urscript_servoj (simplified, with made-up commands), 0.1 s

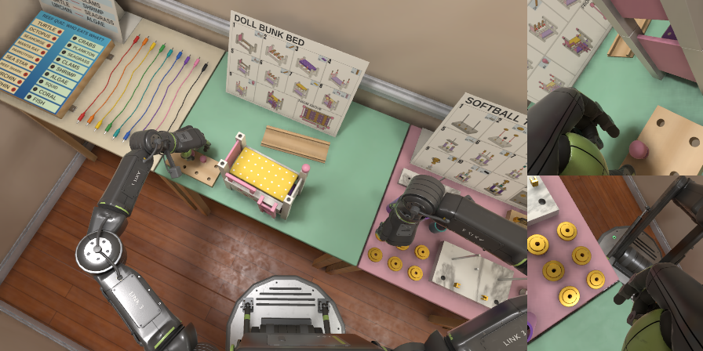R joints 133 51 -121 116 -55 90 56, 370 -240 953, 42 -1 -91, -91 1 -42, 40, tips 15 9 124, 15 85 126, 6 44 74, -10 40 66, -21 39 60. L joints 96 47 -109 62 -50 53 126, 605 300 832, 0 0 -100, -59 81 0, 20, tips 15 -22 124, 15 -72 125, 7 -43 74, -10 -40 66, -21 -39 59. Torso joints 304. Base. Camera 209 85 1829, 31 1 -95, 1 -100 -1
right: servoj([2.3220, 0.8951, -2.1088, 2.0185, -0.9614, 1.5781, 0.9739])
right: rq_move(148)
right: set_thumb([0.015, 0.009, 0.124])
right: set_index([0.015, 0.085, 0.126])
right: set_middle([0.006, 0.044, 0.074])
right: set_ring([-0.010, 0.040, 0.066])
right: set_little([-0.021, 0.039, 0.060])
left: servoj([1.6744, 0.8245, -1.8986, 1.0804, -0.8746, 0.9308, 2.2077])
left: rq_move(201)
left: set_thumb([0.015, -0.022, 0.124])
left: set_index([0.015, -0.072, 0.125])
left: set_middle([0.007, -0.043, 0.074])
left: set_ring([-0.010, -0.040, 0.066])
left: set_little([-0.021, -0.039, 0.059])
set_torso([0.304])
set_base([0.000, 0.000, 0.0000])

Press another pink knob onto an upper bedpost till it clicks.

right: rq_move(149)
right: set_ring([-0.010, 0.041, 0.066])
left: servoj([1.6405, 0.8273, -1.9033, 1.1101, -0.8828, 0.8808, 2.2112])
left: set_middle([0.007, -0.044, 0.074])
left: set_little([-0.021, -0.039, 0.060])
set_base([0.000, 0.000, 0.0002])
